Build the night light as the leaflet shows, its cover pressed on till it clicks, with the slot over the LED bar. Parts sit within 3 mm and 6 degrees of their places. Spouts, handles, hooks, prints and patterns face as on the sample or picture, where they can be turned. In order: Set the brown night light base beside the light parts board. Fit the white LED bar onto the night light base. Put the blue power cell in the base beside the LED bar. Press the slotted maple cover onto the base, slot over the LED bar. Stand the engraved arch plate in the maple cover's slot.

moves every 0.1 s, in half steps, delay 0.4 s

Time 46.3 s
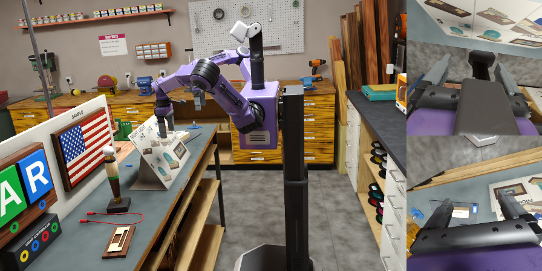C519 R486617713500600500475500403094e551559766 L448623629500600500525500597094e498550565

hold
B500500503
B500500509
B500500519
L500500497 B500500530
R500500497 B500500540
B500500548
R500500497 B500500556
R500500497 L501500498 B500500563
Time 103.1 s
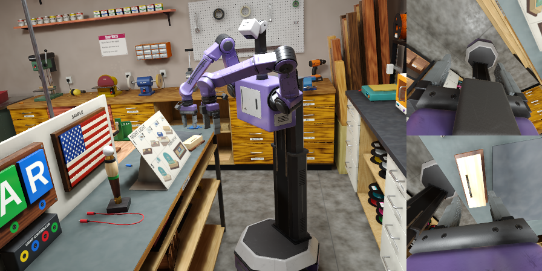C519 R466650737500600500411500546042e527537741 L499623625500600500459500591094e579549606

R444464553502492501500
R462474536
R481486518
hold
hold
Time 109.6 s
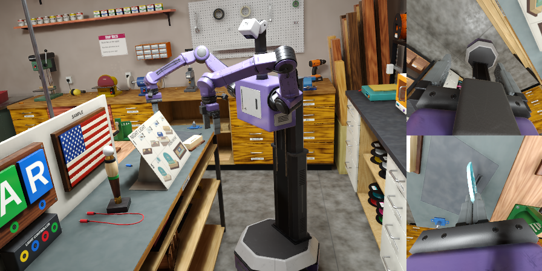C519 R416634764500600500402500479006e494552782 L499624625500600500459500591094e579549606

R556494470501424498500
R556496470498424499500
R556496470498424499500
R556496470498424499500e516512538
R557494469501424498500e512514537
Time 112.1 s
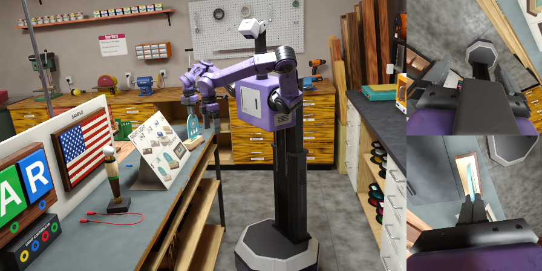C519 R471636735500600500588500453006e496577814 L499624625500600500459500591094e579549606

R494508501
R497506500
R498506499
R500506500
R500506500
R502508501
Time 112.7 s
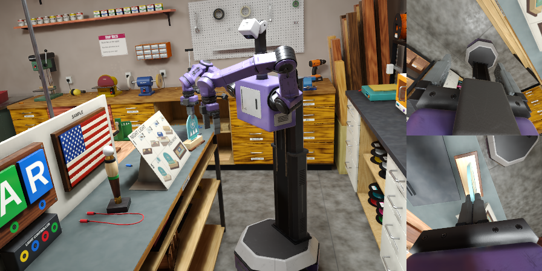C519 R470637735500600500588500452006e496578814 L499623625500600500459500591094e579549606

R500510500
R500510500
R500510500
R500510500
R500510500
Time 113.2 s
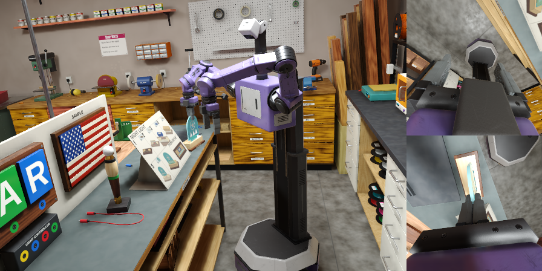C519 R470639735500600500588500452006e496578814 L499623625500600500459500591094e579549606

R500508500
R500506500
hold
hold
hold
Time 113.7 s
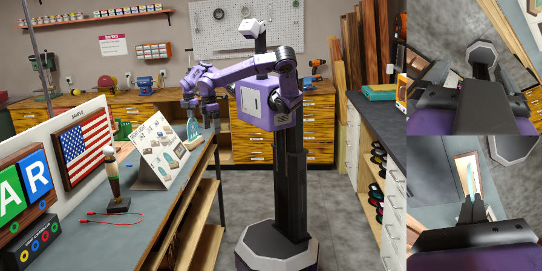C519 R470642735500600500588500452006e495579814 L499623625500600500459500591094e579549606

R500500500500500500514
hold
hold
hold
hold
hold
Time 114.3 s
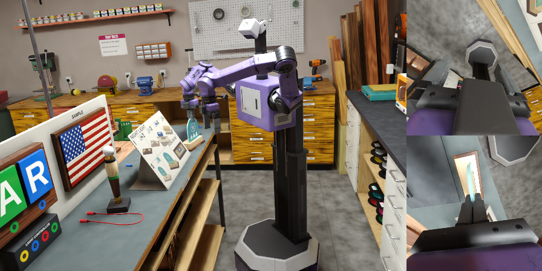C519 R470642735500600500588500452019e495579814 L499623625500600500459500591094e579549606

R500484500
R502466501
R506434502e512486501
R516416505e512494507
R539416515e514514518
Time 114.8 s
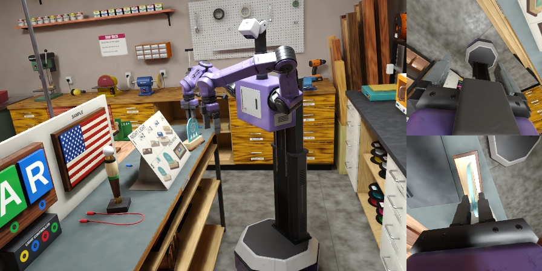C519 R470642735500600500588500452020e495579814 L499623625500600500459500591094e579549606

R558432523500500500540e516530528
R559456526e513534525
R545474520e508528516
R524488511
hold
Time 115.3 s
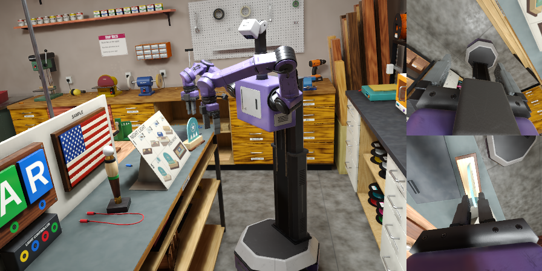C519 R473629735500600500588500452020e498578816 L499624625500600500459500591094e579549606

hold
hold
R502500501
hold
hold
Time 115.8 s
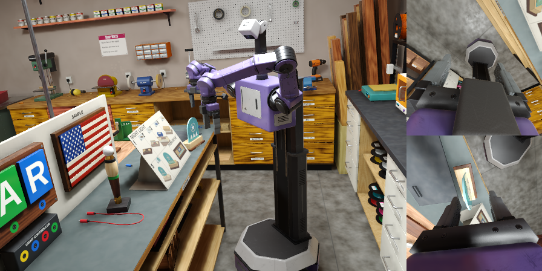C519 R481622739500600499588500452060e500584820 L499623625500600500459500591094e579550606

hold
hold
hold
hold
hold
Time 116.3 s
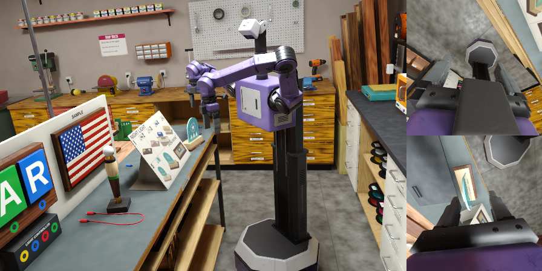C519 R482622739500600500588500452060e500584820 L499623625500600500459500591094e579550606

hold
hold
hold
hold
hold
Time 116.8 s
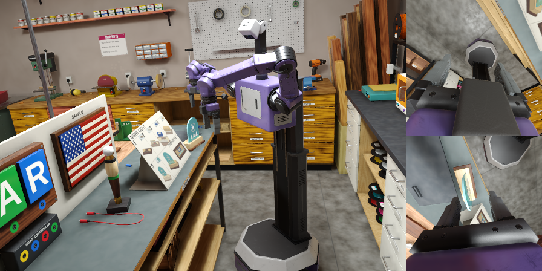C519 R482622739500600500588500452060e500584820 L499623625500600500459500591094e579550606

done
